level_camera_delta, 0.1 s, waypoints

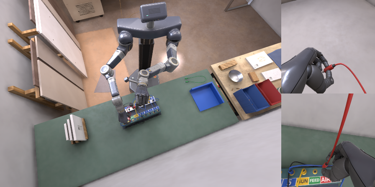R -81 1103 168, 35 94 0, -4 2 -100, 13, tips 15 27 124, 15 67 125, 6 44 74, -10 40 66, -22 39 60. L -11 685 160, -12 30 -95, -3 95 30, 1, tips 18 -35 106, 19 -56 107, 7 -45 63, -10 -43 56, -22 -42 51. Base. Camera 2131, 1 94 35, 100 -1 0

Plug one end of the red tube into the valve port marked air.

R497500498500500501489t500508500i500493500m500500501r500500501l501500501 L499501500500500500499t502484491i503514492m500501500r501501500l501501500 B500499500
